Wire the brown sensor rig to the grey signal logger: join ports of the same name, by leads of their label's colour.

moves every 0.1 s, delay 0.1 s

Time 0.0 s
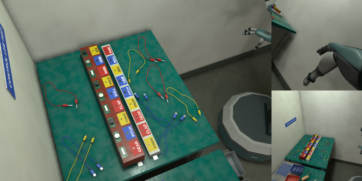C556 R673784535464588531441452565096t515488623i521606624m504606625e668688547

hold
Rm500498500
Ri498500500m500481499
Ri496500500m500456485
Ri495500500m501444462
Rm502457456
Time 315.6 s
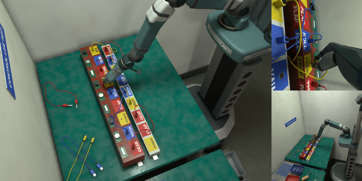C556 R456782457452583530437492423000t514538624i516559626m507545563e538662477

R499501501490512489500
R499501501490512490500
R499501501490513491500
R499501501489513492500
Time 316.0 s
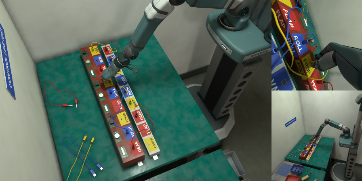C556 R456782457470593524423492436000t515538624i516559627m507545563e538661478

R500501500492510494500t501510497i502486495
hold
hold
R501502500i502486496
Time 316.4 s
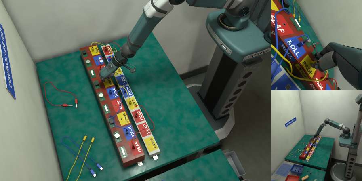C556 R456782457481597517415492448000t514538624i516559626m507545563e538661479

R502504500t503517494i503480493m500500501
R502506499t504525490i505472488
R503508499t505526489i506470486
R503510500
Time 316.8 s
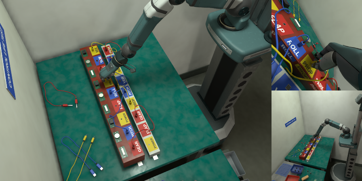C556 R456782457480597517415492448000t513538624i516558627m507545563e538661479

R502510500
R501508499t506525489
R502507498
R504507498
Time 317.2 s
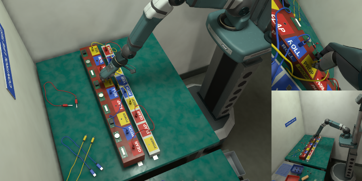C556 R456783457480597517415491448000t511539624i516558626m507545563e538662479

R505507499
R504507501
R504507503
R503507504500501499500
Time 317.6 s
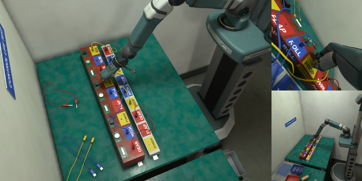C556 R456783456480597516415491448000t510539624i516558627m507545563e538662479

R501507503
R500507502
R501507501
R502507500
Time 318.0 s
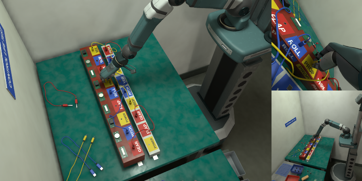C556 R456784457480597516415491449000t510539624i516558626m507545563e537662479

hold
hold
R502509501
R502510501
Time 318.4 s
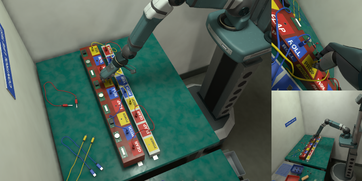C556 R456784457480597516415491449000t510539624i516558626m507545563e537662479

R502510501
hold
R501506501
R500502500m500500499
R500502500t507516493i504479491m500500502
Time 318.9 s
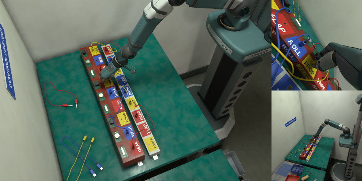C556 R456784457480597516415491449000t510539624i516558626m507545563e537662479

Rt505500499i501496497m500498504
Rt505489500i499509499m499499509
Rt504488501i498510499m499500510
Rt503487501i498510500m499501509
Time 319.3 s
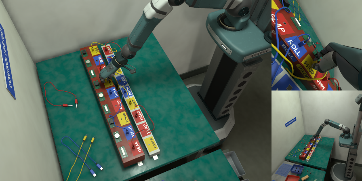C556 R456784457481597516415492449004t514534624i516561625m506543569e537662479

Rt501494500i499505500
Rt500499500i500501500m500501504
R499499500i500499500m500501503
R500493499
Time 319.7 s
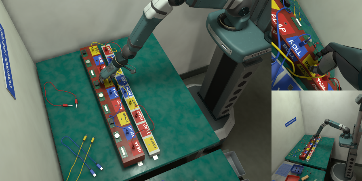C556 R456784457481597516415492449016t516525624i515568625m506543575e537662479

R501485498
R502477497500499499500
R503471497m500500499
R504469497500499500500m500500498
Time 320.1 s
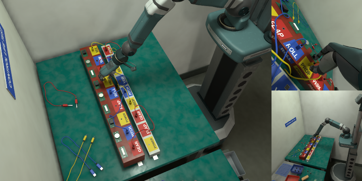C556 R457778456481597516415492448015t516526624i515568625m506544577e539657479

R504472497
R502483498m500499498
hold
hold
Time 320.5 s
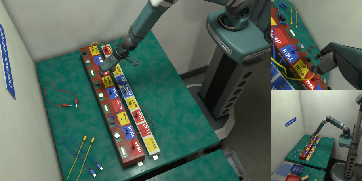C556 R458767455481597516415492447015t516526624i515567625m506544575e544648479

hold
hold
R504492494495504499500t500499500i500502500
R508484487490509498500
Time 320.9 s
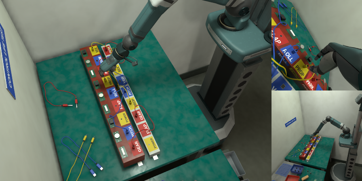C556 R459766455481597515415492448015t516526624i515567625m506543574e544648479

R513483480488510497500
R516488474487510496500
R519492469487509496500
R520493466486509496500
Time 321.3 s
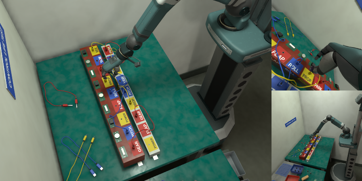C556 R465760444487599499408488464016t515525624i516569625m506543574e548643477

R522495464486508495500
R523496463486508494500
R524498461486508494500
R524499460486507494500
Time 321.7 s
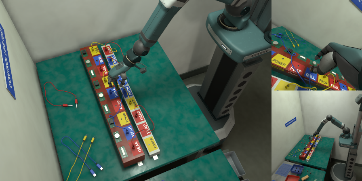C556 R475758428494598480403489478016t515525624i516569625m506543574e552640471

R524500459486507494500
R524501459487507493500
R521502462488507493500
R518502467489506494500
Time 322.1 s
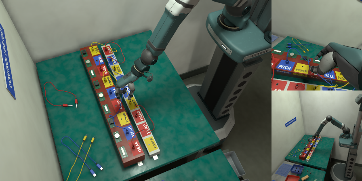C556 R485758410500592461401496491016t515525624i516569625m506543574e556640464

R511501480493503496500
R504500492498501499500
hold
R500500500500500500500
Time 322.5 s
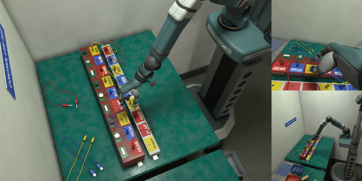C556 R489758403502588453400500495016t515525624i516569625m506543574e558641460

B501500500
B508500500
B521500500
B535500500
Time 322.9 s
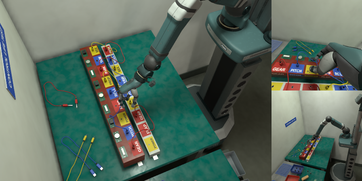C556 R488758402502588453400500495016t515525624i516569625m506543574e557641460

B547500500
B555500500
B558500500
B557500500
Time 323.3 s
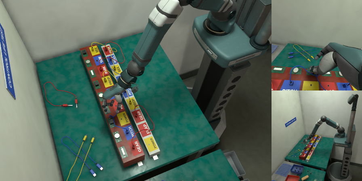C556 R467758393502588453400500495016t515525624i516569625m506543574e539641452

B552500500
B543500500
B531500500
B517500500
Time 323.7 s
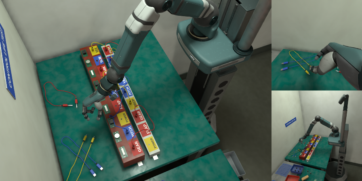C556 R447759385503588453400500495016t515525624i516569625m506543574e518641443

hold
hold
hold
hold
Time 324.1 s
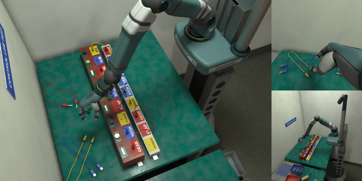C556 R446758384502588453400500495016t515525624i516569625m506543574e514641441

hold
hold
hold
R500503500
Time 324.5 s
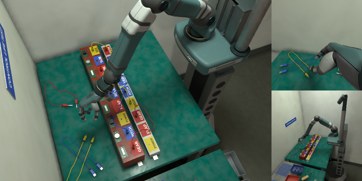C556 R446758384502588453400500495016t515525624i516569625m506543574e514641441

R499509500
R499523500
R499537501
R499544500
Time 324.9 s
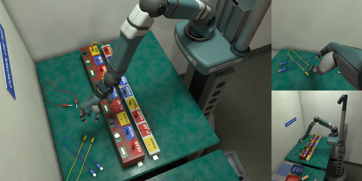C556 R445765384502588453400500495016t515525624i516569625m506543574e512644440

R500545500
R500542501
R500539501
R499533501
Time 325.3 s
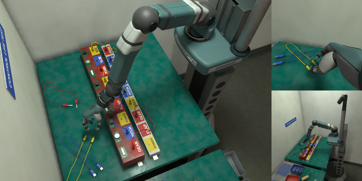C556 R445784384502588453400500495016t515525624i516569625m506543574e506659436

R499526501
R500514501
hold
R500500501
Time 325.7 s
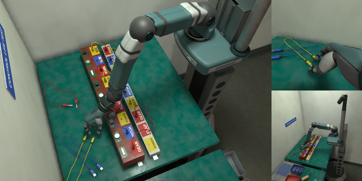C556 R445794384502588453400500495016t515525624i516569625m506543574e504669434

hold
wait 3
R499499500
hold
hold
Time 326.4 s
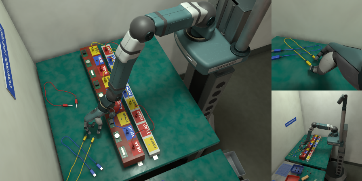C556 R445794384502588453400500495016t515525624i516569625m506543574e503669434

hold
R497504493
R495509486499499500500
R494514486
R495516489500499500500
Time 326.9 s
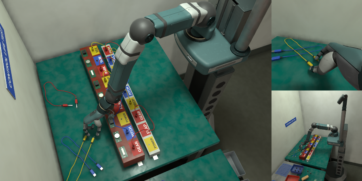C556 R444795381503588453400500495016t515525624i516569625m506543574e503672433

R497515493
R499513496
R500508499
hold
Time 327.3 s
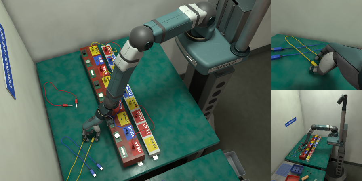C556 R442801378503588453400500494016t515525624i516569625m506543574e503680432

hold
Rt499505500i499496500
hold
Ri500495500
Rt499505500i500494500
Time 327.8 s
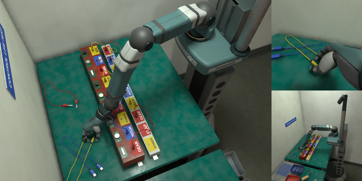C556 R442802377503588453400500494013t516527624i515568626m506543574e503680431

Ri500494500
Rt499504500i500493500
R501502500t500505500i501492499
Rt500505500i501491499
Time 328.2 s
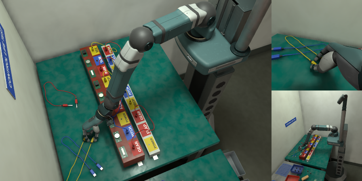C556 R442802378503588453400500494007t515532625i515564626m506543574e503680432

Rt500505500i501491499
Rt500502499i501497499
Rt500505498i501494498m500500499
Rt501509496i502491496m500500497
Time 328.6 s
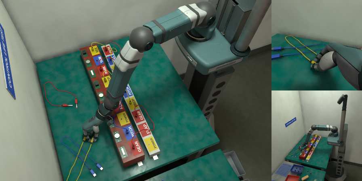C556 R442802378503588453400500494002t515535625i516559626m506543574e503680432

Rt501511496i501490496
Rt501511497i501490497m500500497
R499500500m500500497
R499496500m500500497
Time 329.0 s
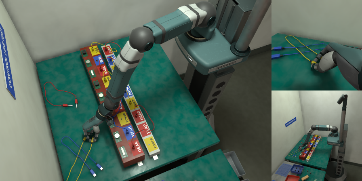C556 R443802378503588453400500494000t515535624i516557625m506543571e503680431

R499492500m500500497
R500487501t501507498i501493497m500500497
R501485501t502504499i501496498m500500497
R500489500m500501498
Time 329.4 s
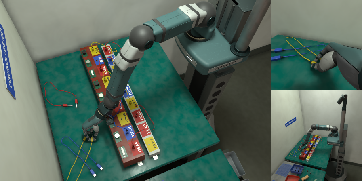C556 R442799378503588453400500494000t515536624i516558626m506544568e503677432

hold
Rt501504499
hold
R501498501
